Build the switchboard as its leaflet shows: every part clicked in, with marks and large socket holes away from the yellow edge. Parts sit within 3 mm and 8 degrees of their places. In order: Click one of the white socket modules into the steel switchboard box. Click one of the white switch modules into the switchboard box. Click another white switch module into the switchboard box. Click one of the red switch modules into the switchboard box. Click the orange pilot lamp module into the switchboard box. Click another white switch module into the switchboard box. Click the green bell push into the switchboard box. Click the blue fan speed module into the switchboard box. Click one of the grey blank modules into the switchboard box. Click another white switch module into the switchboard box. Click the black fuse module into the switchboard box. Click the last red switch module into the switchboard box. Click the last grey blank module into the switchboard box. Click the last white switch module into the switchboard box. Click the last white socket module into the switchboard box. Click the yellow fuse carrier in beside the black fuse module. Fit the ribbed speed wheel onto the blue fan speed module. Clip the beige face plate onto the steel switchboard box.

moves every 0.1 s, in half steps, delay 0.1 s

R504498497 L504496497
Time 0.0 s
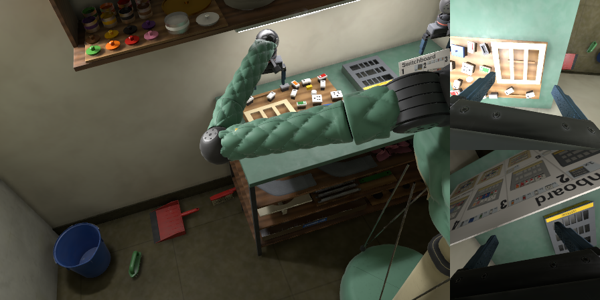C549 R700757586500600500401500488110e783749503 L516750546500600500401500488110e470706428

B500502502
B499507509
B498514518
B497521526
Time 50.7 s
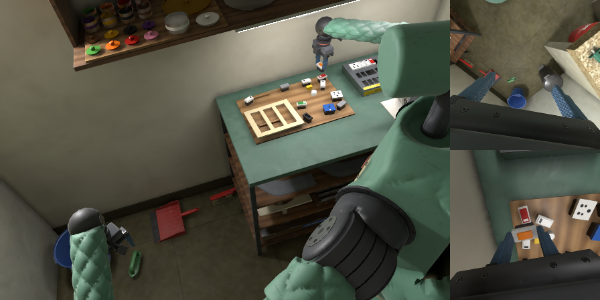C549 R592788621499600501541501409045e673700526 L386749361500600500435500424110e433706243

R623496526500508500500
R623496526500508498500
R625494528502508498500
R621496528502508500500
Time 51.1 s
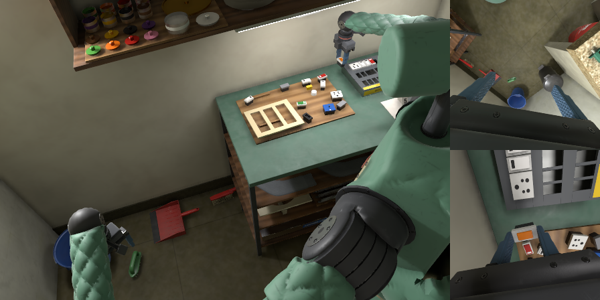C549 R622788629500600500534500406045e682693523 L386749361500600500435500424110e433706244

R623496528500508500500
R619498524500508500500
R619498526502508500500e502498500
R603506521e490510506
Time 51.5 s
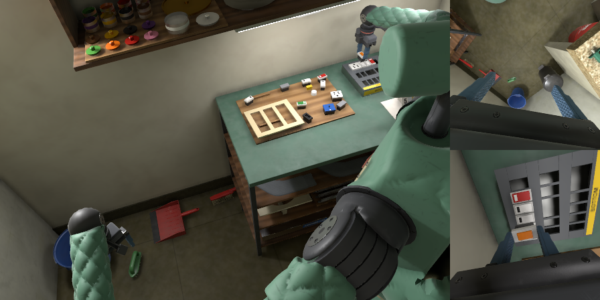C549 R649788636499600501528501404045e686690522 L386749361500600500435500424110e433706244

R581512516500504498500
R546518508
R518520501
R502510496
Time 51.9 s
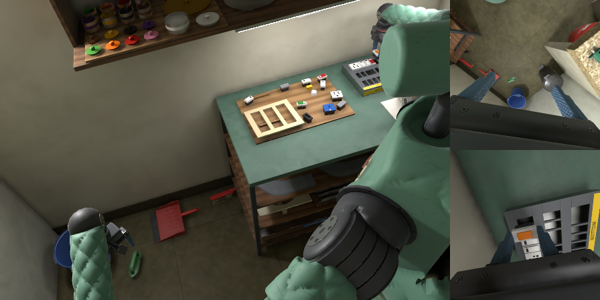C549 R660792639500600500527500404045e684693522 L386749361500600500435500424110e433706244

R500500496
hold
hold
hold
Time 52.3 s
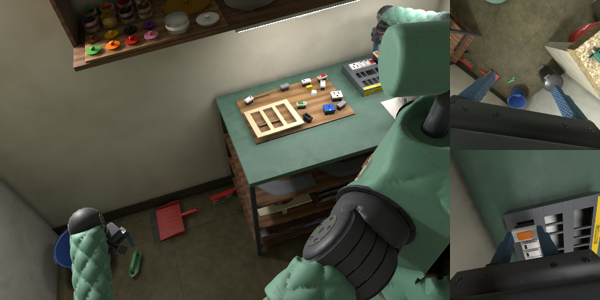C549 R661793639500600500527500404045e684693522 L386749361500600500435500424110e433706244

hold
R500494496
R498494494
hold
hold
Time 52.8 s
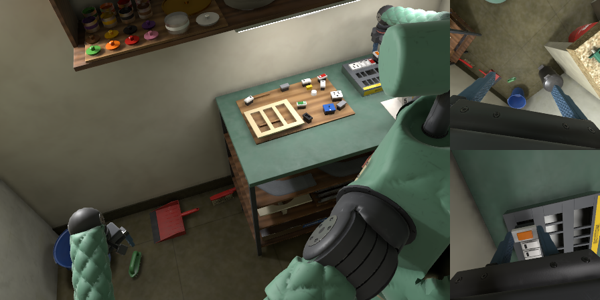C549 R660793639500600500527500404045e684693522 L386749361500600500435500424110e433706244

hold
R502504496500500502500
R504512496
R502518496
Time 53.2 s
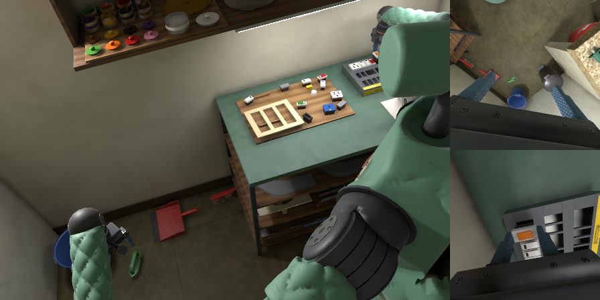C549 R661795639499600500527500404045e683694522 L386749361500600500435500424110e433706244

R500518496
R500520496
R502522496
R500526496
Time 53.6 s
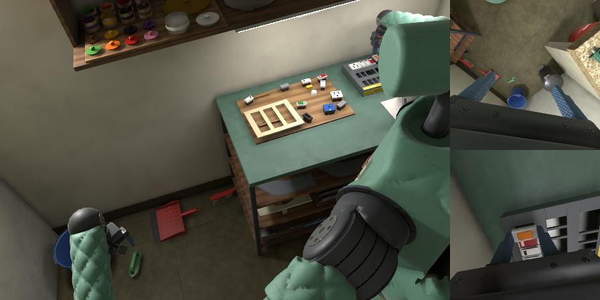C549 R661801639499600500527501404045e681698522 L386749361500600500435500424110e433706244

R500530496
R500528496
R500526496
R500510496
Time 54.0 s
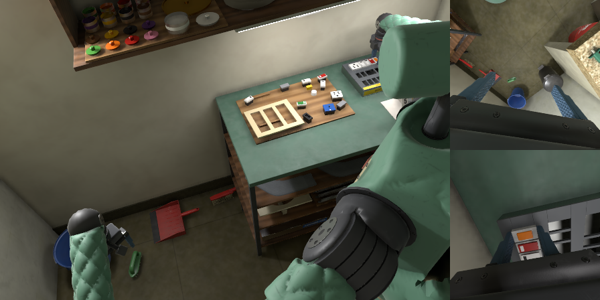C549 R661803639499600500527501404045e678701522 L386750361500600500435500424110e433706244

R500498496
R502494496
hold
hold
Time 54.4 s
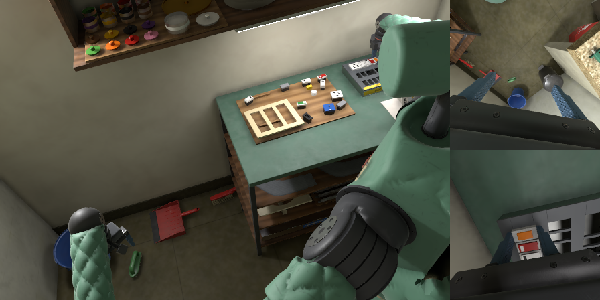C549 R661803639499600500527500404045e680700522 L386749361500600500435500424110e433706244

hold
hold
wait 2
R502494494
hold
